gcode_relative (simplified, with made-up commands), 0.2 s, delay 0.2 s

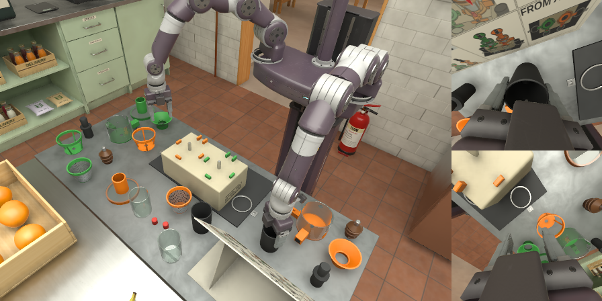R 460 -397 194, -1 0 -100, 90 -43 -1, 62. L 508 224 70, 1 0 -100, -45 -89 0, 71. Base. Camera 1006 421 903, -56 -47 -68, -68 74 4

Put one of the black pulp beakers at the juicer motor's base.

T2 G91 G1 X0.1 Y0.3 Z4.0 A0.0 B0.0 C0.0 S61.2
